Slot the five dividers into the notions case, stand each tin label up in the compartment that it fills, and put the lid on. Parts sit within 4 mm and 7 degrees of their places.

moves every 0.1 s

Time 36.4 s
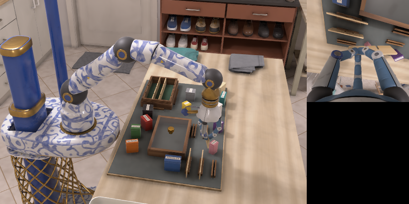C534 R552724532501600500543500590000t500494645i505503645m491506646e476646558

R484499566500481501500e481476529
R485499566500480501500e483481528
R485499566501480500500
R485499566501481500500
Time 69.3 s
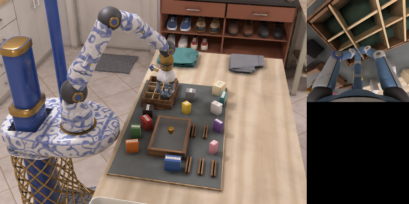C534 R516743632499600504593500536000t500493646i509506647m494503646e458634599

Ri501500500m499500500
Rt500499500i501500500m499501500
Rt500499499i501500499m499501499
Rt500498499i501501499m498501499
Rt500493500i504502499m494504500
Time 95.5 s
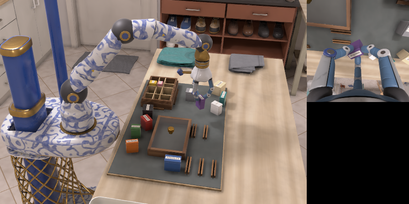C534 R552721594501600498557501582023t500480646i515509645m481511646e471639584

R447499543499520501500
R448499542499521500500
R447499543499521500500
R448500543499521500500
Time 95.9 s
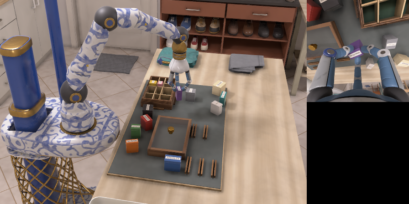C534 R527720614501600496581502559023t500480646i515509645m481510646e455630590

R452500540499519500500
R455500536499517501500
R464503529500514501500t499511495i495496497
R475507520500510500500
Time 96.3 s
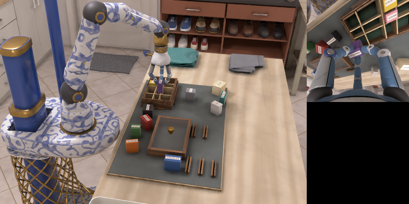C534 R508721629500600494593502537023t500480646i515509645m481510646e445627593

R487510511500505500500
R495510505500502501500t499509496i497497499m509491495
R499507501t499507497i500498500m507492496
hold
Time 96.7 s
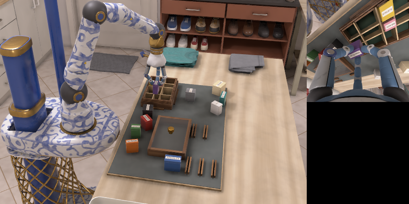C534 R505725632500600494595502532024t500480646i515509645m481510646e445627594

R500500500t499509497
hold
hold
hold
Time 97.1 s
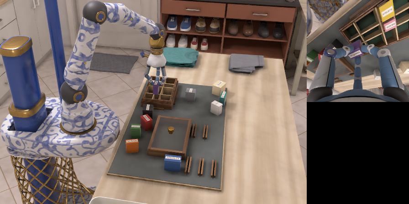C534 R505725632500600494595502532024t500480647i516509646m481511646e445627594

hold
R501503500501499500500
R502507500502498500500
R501510500
R500512500
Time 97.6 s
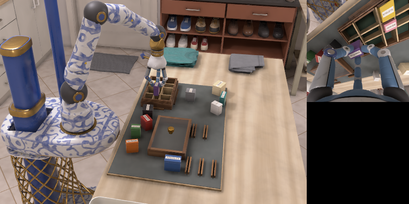C534 R505728632500600496594502534024t500480647i516509646m481511646e446627594

R500516499
R500520499
R500520500
R500519500
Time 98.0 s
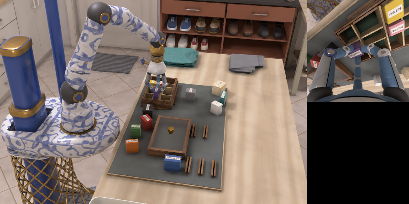C534 R505735632499600495594502534024t500480647i516509646m481511646e449629596

R500515500
R500510500t500507497i498499500m505494497
R499506500t500502499i499500500m502498499
R500503500t500499500i501500500m499500500
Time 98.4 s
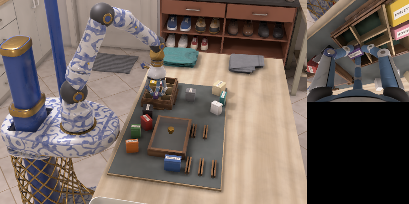C534 R505740632500600495594502534025t500480647i516509646m481511646e452630597

Rt500499500i501500500m499500500
R500500499t500498500i502501500m499501500
Rt500498500i503502500m498501500
hold
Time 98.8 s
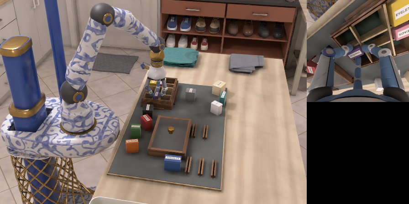C534 R505741632500600496594502534030t500477647i518510646m479512646e452630597

R500500500t500498500i502501500
Ri502501500m500499500
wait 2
R500494500i501501500
R500487500
